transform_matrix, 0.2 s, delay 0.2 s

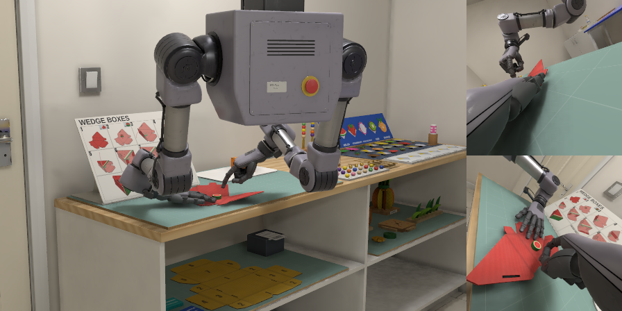R 508 -157 843, 14 9 -99, 39 91 14, 0, tips 33 78 95, 26 110 121, 5 40 64, -11 37 59, -27 36 54. L 478 46 762, -6 -37 -93, 4 93 -37, 30, tips 56 -104 74, 30 -143 97, 5 -154 102, -20 -144 97, -44 -122 85. Base. Camera -1339 707 1297, 90 -40 -17, -41 -91 0
right matrix: -0.909 0.392 0.140 0.508 0.406 0.910 0.090 -0.157 -0.092 0.138 -0.986 0.843; gripper: 0.000; thumb: 0.033 0.078 0.095; index: 0.026 0.110 0.121; middle: 0.005 0.040 0.064; ring: -0.011 0.037 0.059; little: -0.027 0.036 0.054
left matrix: -0.997 0.042 -0.060 0.478 0.061 0.928 -0.366 0.046 0.040 -0.369 -0.929 0.762; gripper: 0.030; thumb: 0.056 -0.104 0.074; index: 0.030 -0.143 0.097; middle: 0.005 -0.154 0.102; ring: -0.020 -0.144 0.097; little: -0.044 -0.122 0.085
base: 0.000 0.000 0.000

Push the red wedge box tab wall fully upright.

right matrix: -0.905 0.399 0.151 0.507 0.414 0.906 0.086 -0.155 -0.103 0.140 -0.985 0.809; middle: 0.005 0.040 0.065
left matrix: -0.997 0.038 -0.065 0.477 0.058 0.935 -0.349 0.047 0.048 -0.351 -0.935 0.763; gripper: 0.027; index: 0.030 -0.143 0.096; middle: 0.005 -0.148 0.107; ring: -0.020 -0.142 0.100; little: -0.044 -0.122 0.086
